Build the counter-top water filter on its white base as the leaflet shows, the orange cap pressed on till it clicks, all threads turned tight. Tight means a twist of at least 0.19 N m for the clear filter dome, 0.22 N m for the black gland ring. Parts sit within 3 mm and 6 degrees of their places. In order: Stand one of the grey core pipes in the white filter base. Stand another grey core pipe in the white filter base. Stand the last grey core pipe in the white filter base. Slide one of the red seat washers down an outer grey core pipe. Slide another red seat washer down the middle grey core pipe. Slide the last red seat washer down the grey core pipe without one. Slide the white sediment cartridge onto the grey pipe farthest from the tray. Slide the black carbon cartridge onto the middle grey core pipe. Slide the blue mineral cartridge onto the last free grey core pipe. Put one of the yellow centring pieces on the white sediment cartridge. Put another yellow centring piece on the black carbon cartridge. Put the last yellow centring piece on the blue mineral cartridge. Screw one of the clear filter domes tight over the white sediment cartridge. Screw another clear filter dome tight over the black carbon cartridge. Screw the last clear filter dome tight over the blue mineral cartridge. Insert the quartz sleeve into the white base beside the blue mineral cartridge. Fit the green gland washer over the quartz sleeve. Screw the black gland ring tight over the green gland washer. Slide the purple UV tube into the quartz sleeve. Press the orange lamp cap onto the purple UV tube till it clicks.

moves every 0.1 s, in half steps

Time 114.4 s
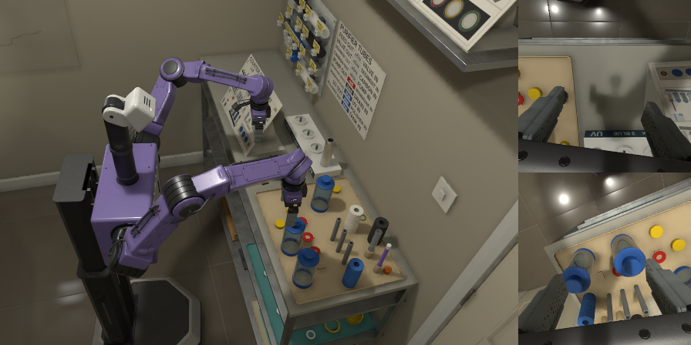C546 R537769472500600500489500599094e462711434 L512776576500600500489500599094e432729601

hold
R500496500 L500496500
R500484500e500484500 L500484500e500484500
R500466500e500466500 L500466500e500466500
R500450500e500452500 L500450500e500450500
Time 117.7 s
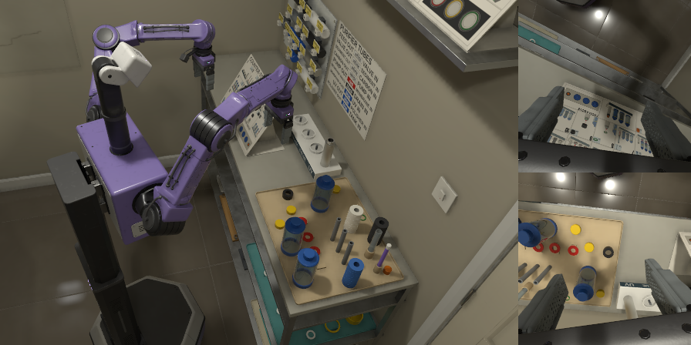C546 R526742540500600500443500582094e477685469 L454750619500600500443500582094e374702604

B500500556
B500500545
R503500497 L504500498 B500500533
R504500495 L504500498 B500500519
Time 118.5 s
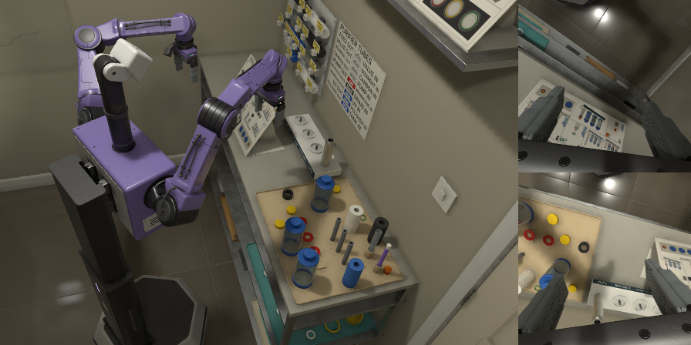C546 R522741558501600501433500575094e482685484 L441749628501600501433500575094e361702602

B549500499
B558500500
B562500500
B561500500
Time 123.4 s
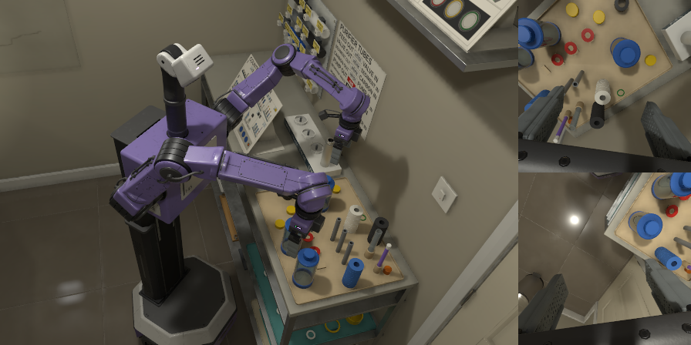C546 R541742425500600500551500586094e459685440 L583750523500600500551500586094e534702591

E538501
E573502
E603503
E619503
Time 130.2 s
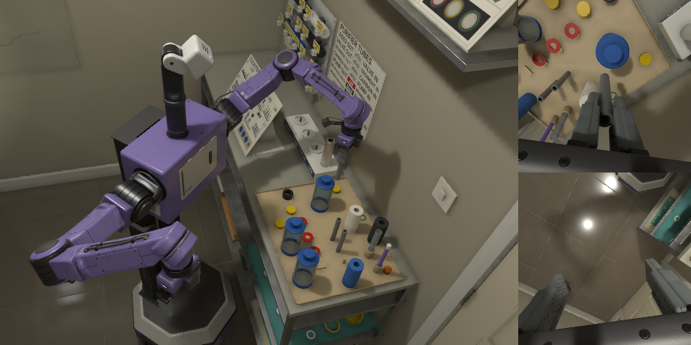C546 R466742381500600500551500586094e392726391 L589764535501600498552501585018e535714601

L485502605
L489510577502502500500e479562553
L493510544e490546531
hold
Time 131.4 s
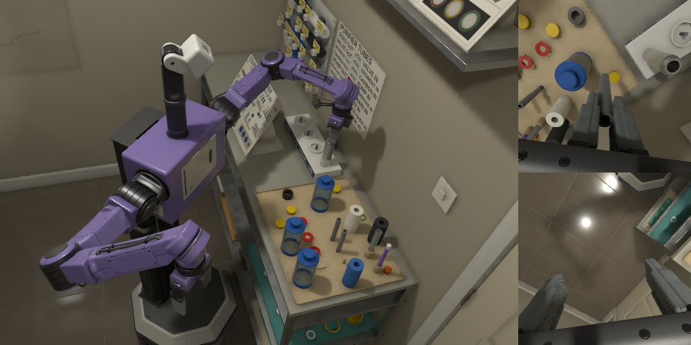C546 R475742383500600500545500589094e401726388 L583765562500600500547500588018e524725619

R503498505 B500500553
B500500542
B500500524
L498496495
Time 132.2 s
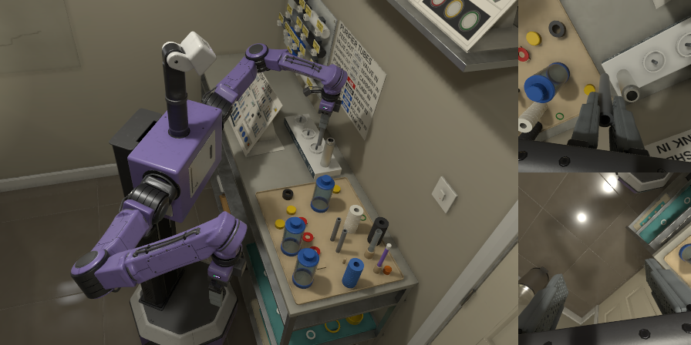C546 R492742389500600500533500594094e417726385 L577765580500600500536500593018e510725629

hold
hold
hold
hold
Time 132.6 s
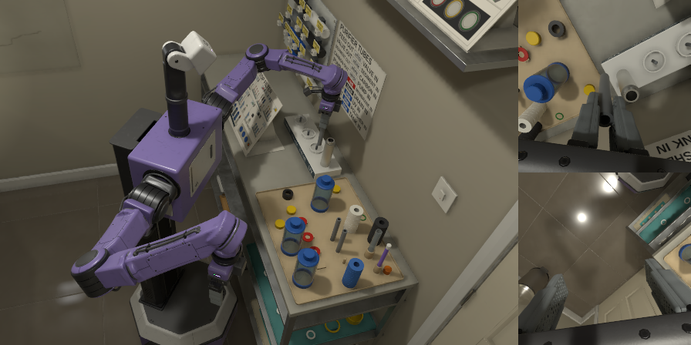C546 R492742389500600500533500594094e417726385 L577765580500600500536500593018e510725629

Le496488498
Le492470494
Le489458491
Le485454489
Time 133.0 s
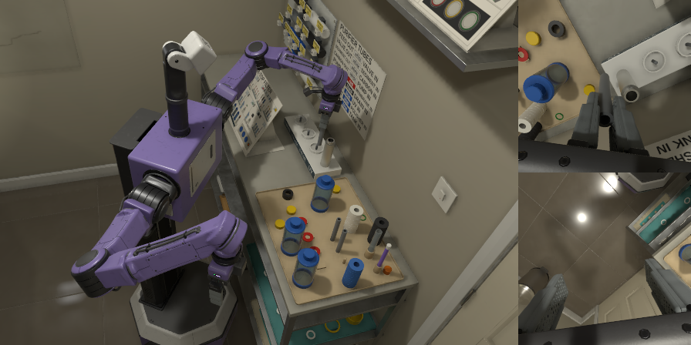C546 R492742390500600500533500594094e417726385 L577765580500600500536500593018e509721629

Le484450487
hold
hold
hold
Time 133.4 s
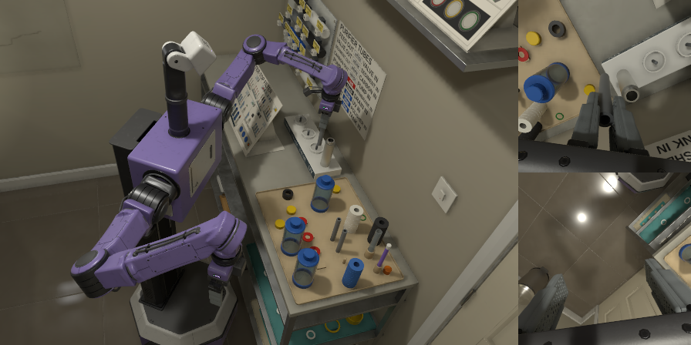C546 R492742389500600500533500594094e417726385 L577765580500600500536500593018e507714627

L498508525e497534518
L496516552e494580536
L492526588500502500500e488630549
L490536613
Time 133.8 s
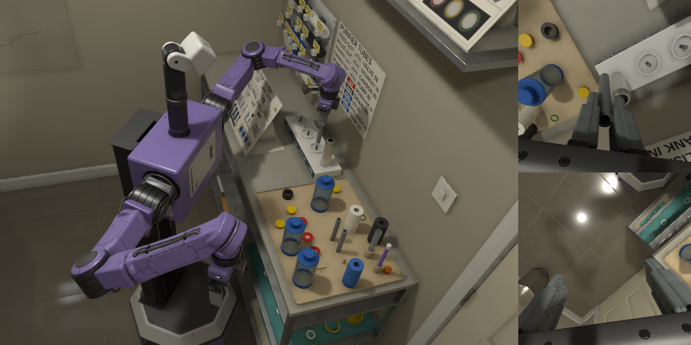C546 R492742389500600500533500594094e417726385 L576767588500600499536501593018e506727632

L488542634501504503500e474660532
L485548645502504501500e464632520
L484548654e453596513
L481548657504502502500e450562512
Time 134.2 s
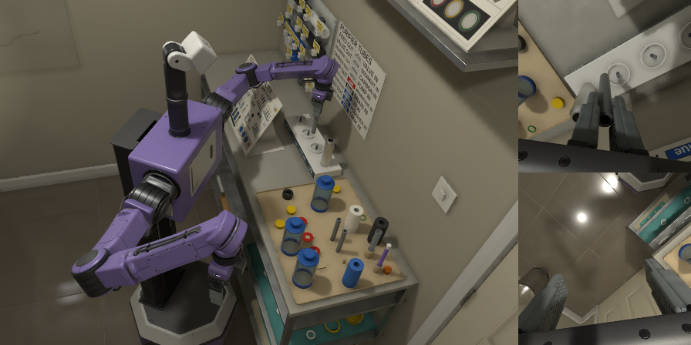C546 R492742390500600500533500594094e417726385 L574776613500600498539502592018e500752637

L481546657e455538510
L482548655504504502500e459522509
L483548655e469514507
L485546652502504501500e481510503
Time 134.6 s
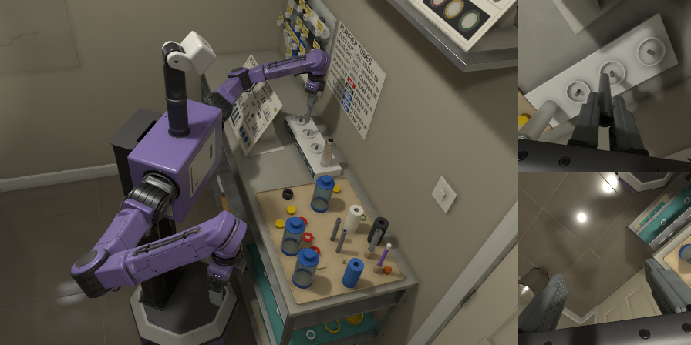C546 R492742390500600500533500594094e417726385 L571784641500600499540501591018e492758639

L486546635e489510500
L488544612503502499500e499512497
L491544579
L495540548503502499500
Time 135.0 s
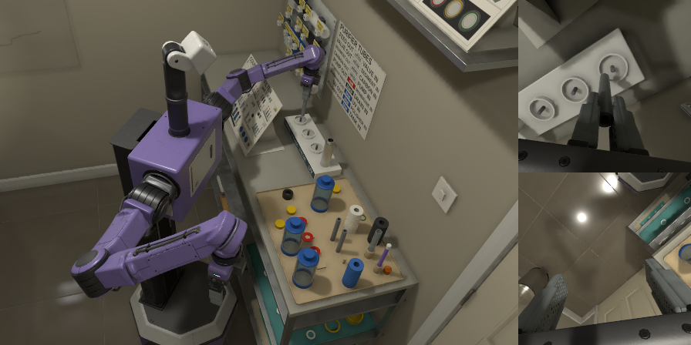C546 R492742390500600500533500594094e417726385 L569792662499600499542502591018e492760638

L498526521
hold
L500502500
hold
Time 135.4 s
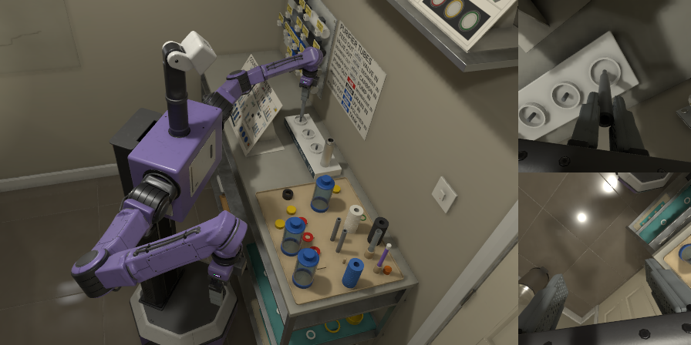C546 R492742389500600500533500594094e417726385 L568796664500600499542501591018e492761638

hold
L499502502
L497506501
L497510501
L498512499
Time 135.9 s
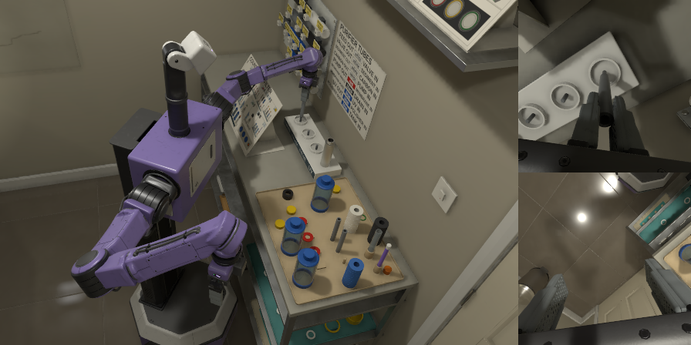C546 R492742389500600500533500594094e417726385 L568797665500600499542501591018e491761638

L500514500
L500514500
L500512500
L500510500
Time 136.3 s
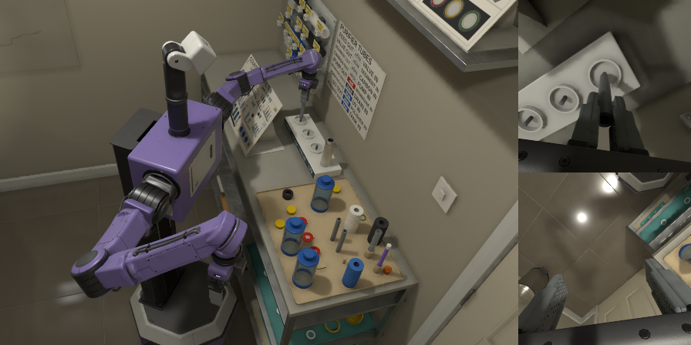C546 R492742389500600500533500594094e417726385 L568799665500600499542501591018e491762638

L500510500
L500512500
L500512500
L500512500
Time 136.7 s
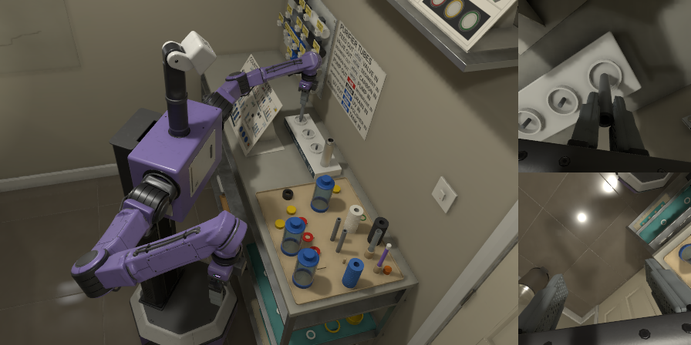C546 R492742389500600500533500594094e417726385 L568801665500600499542501591018e491763638

L500510500
L500510500
L500510500
L500512500
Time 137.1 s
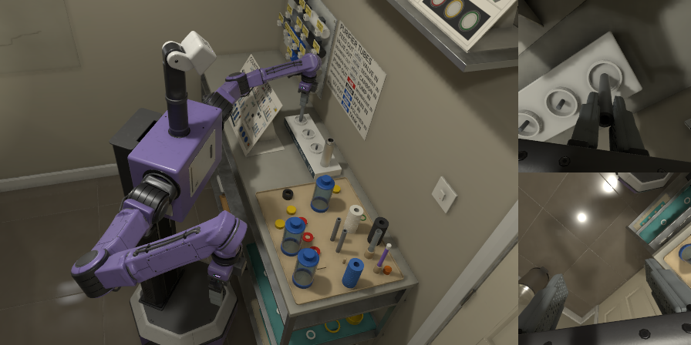C546 R492742389500600500533500594094e417726385 L568803665500600499542501591018e490763638

L500510500500500500519
hold
L500502500
hold
hold
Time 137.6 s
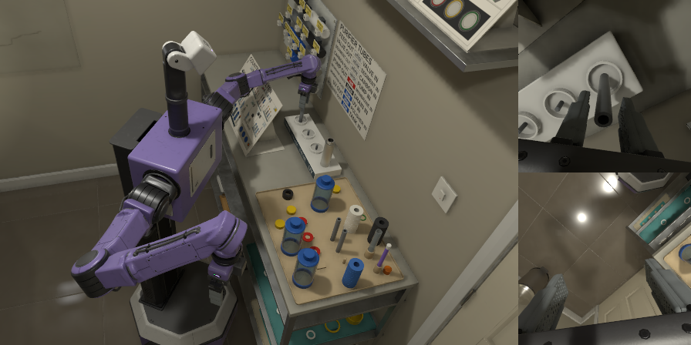C546 R492742389500600500533500594094e417726385 L568805665499600499542501591037e490764638

hold
L500476500
L499450497
L501422492e509476504
L501414477e512478503
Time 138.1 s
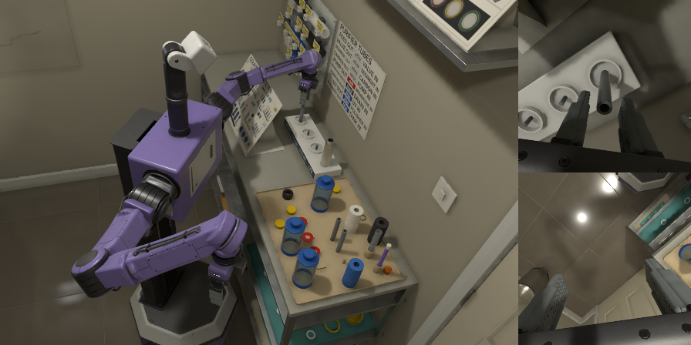C546 R492742390500600500533500594094e417726385 L568797664500600499542501591037e491761638

L507424442e507480503
L514444404
L518470371
L520490352499502502500
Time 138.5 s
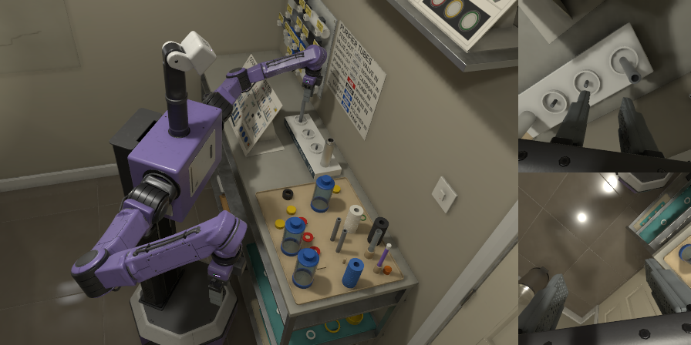C546 R492742390500600500533500594094e418726385 L570787653500600500542500591037e491758639

L519504343
L521508340
L519510339498502499500
L521510340
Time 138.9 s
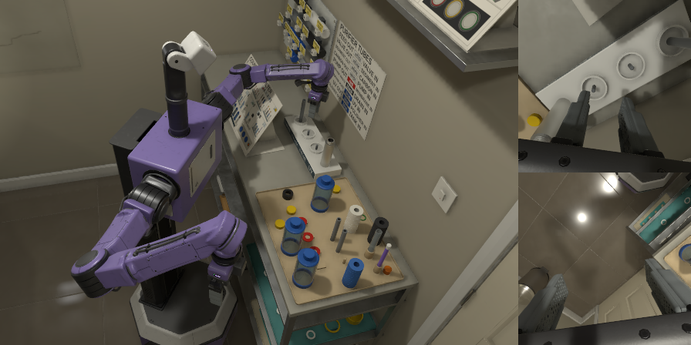C546 R492742389500600500533500594094e418726385 L574787621500600501543500590037e495753639

L518510341498502499500
L520508342497502501500
L521508340
L521508340498502499500
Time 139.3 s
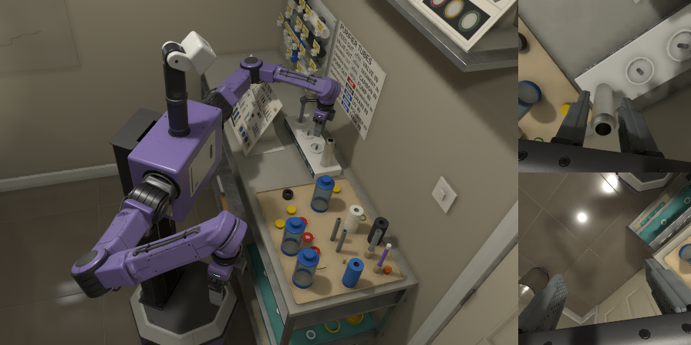C546 R492742389500600500533500594094e418726385 L578788593499600501544500590037e506741635

L521510340498502499500
L520510342
L521508340496502498500
L521508340496502498500
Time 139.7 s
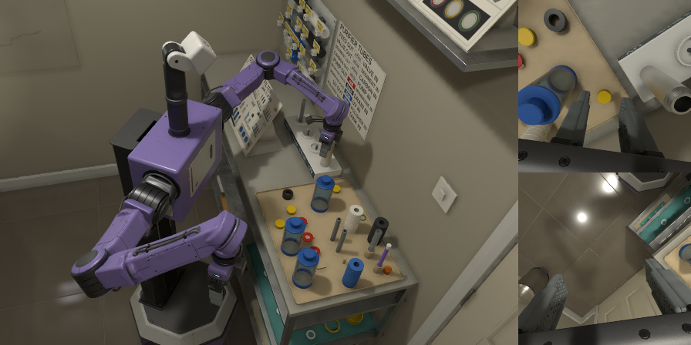C546 R492742389500600500533500594094e418726385 L582790564499600501545499589037e522727621

L521508340
L521510340498502499500e571468380
L520516342e565484375
L520520342498502499500e556498370
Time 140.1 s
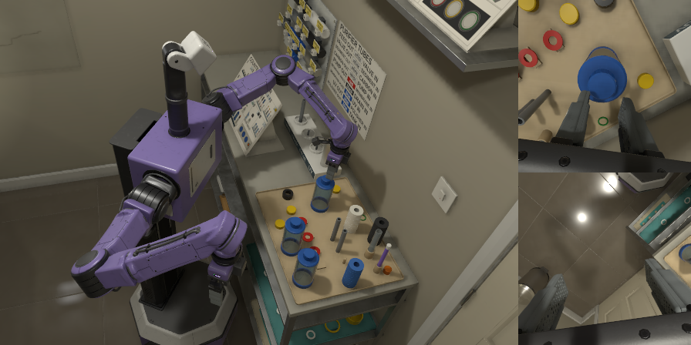C546 R492742389500600500533500594094e417726385 L585791539499600501546500589037e535720600

L519526343e548508364
L520530346496502498500e538518362
L518536362e526526374
L515538385e516532392
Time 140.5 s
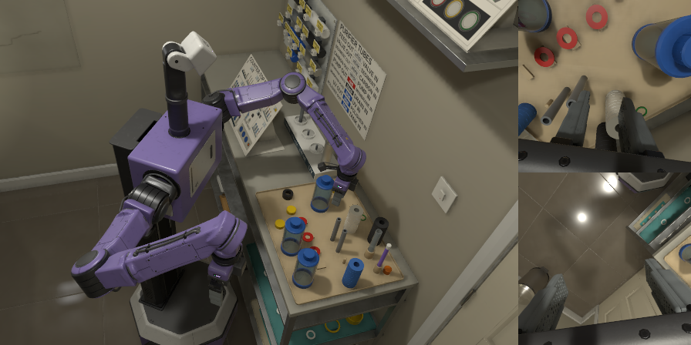C546 R492742389500600500533500594094e418726385 L589796511499600501547500588037e542722575

L511538422e510532424
L508536456
L503526482
hold
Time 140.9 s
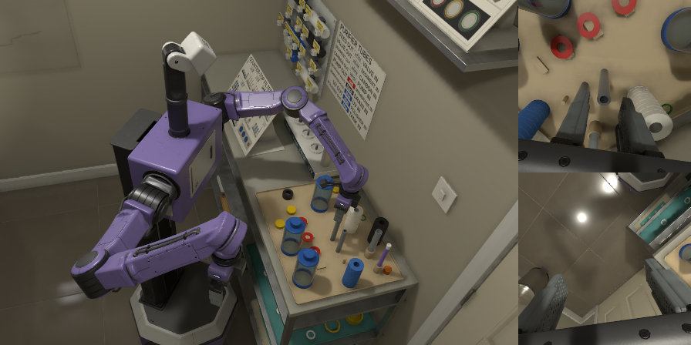C546 R492742389500600500533500594094e418726385 L590803497499600500547500588037e544727564

hold
hold
hold
L502522501
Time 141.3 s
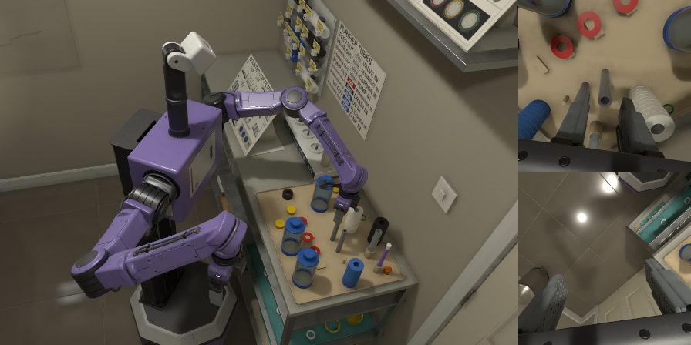C546 R492742389500600500533500594094e418726385 L590804497500600500547501588037e544727564

L502542501
L502556501
L502550501
L500532500
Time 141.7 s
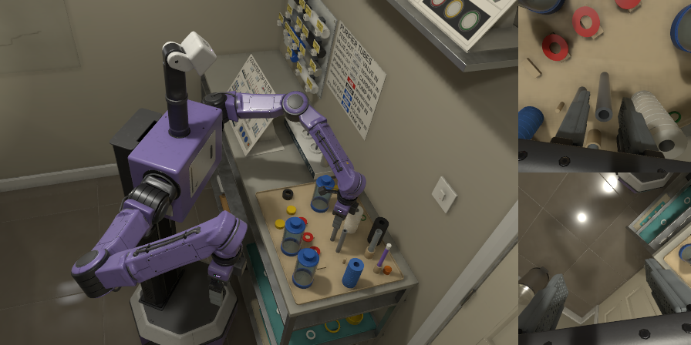C546 R492742389500600500533500594094e418726385 L591812497499600500547501588037e544731563

hold
hold
L497500501500502500464
hold
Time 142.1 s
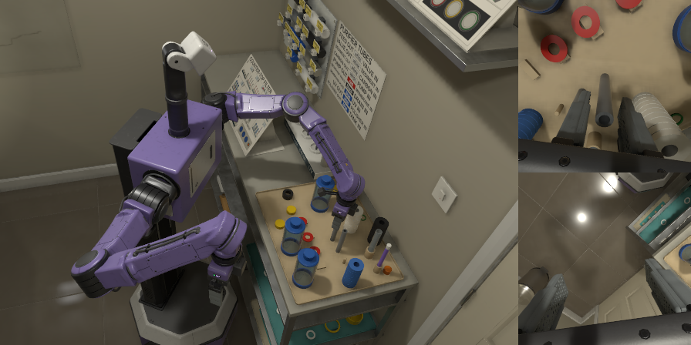C546 R492742389500600500533500594094e418726385 L590814497500600500548500588020e544732562

L500500500
hold
hold
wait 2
Le493472480
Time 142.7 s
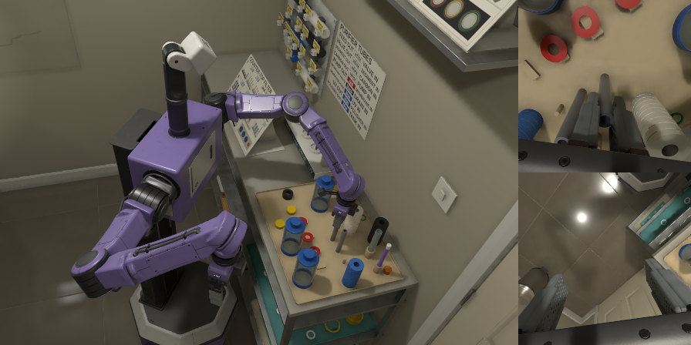C546 R492742389500600500533500594094e418726385 L590814497500600500548500588018e544732562

Le488456467
Le480444455
Le477450451
Le474454448
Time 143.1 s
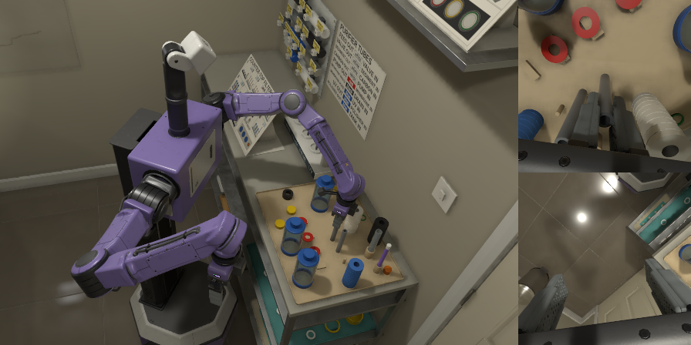C546 R492742389500600500533500594094e418726385 L590814497499600499548501588018e541723556

Le473460445
Le471466445
Le468472441
Le469480444
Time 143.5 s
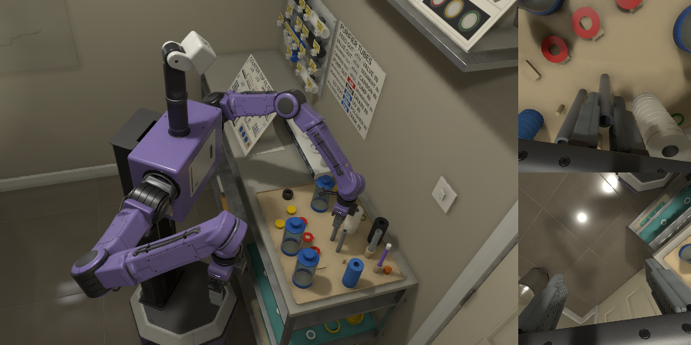C546 R492742389500600500533500594094e417726385 L590813497499600499548501588018e536717546

L502500501
hold
hold
hold
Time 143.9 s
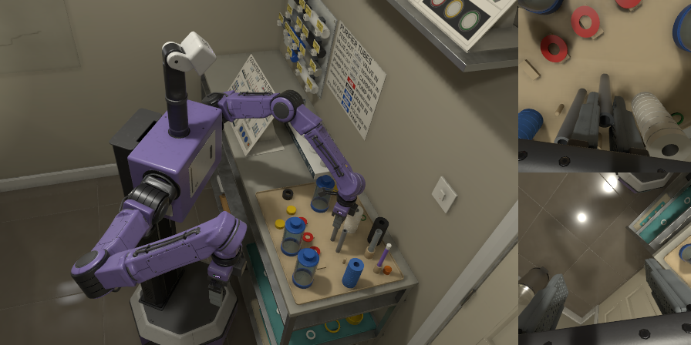C546 R492742389500600500533500594094e418726385 L591813497500600500548501588018e534715542

L499478502501498498500
L499452502
L498420504
L499402513
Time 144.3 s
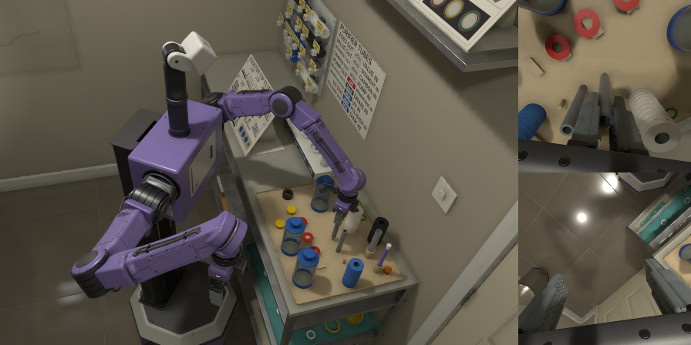C546 R492742389500600500533500594094e418726385 L590808497500600500547500588018e532711543

L496388535
L494382562
L490384587
L489392606
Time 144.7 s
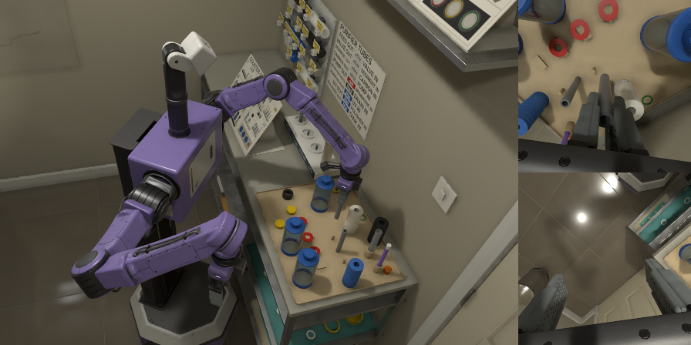C546 R492742389500600500533500594094e418726385 L590786507501600500547500588018e526698552

L486404618
L487412625
L487424631
L487438637
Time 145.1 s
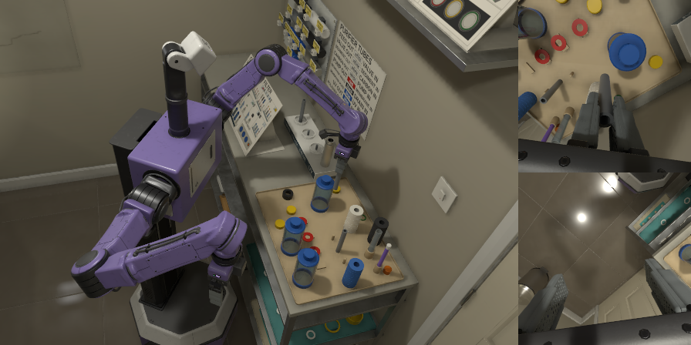C546 R492742389500600500533500594094e418726385 L587769529501600499547500588018e518687568

L484458645
L483474651
L484486654
L484494654
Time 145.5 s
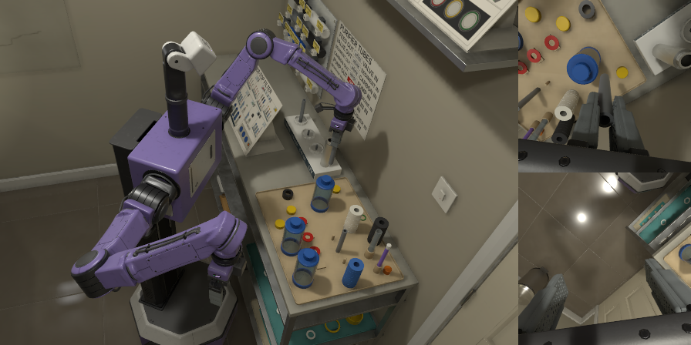C546 R492742389500600500533500594094e418726385 L585763555501600499547500588018e509683584

L484500654
L484506654
L483516651e471498533
L484526649e482490501
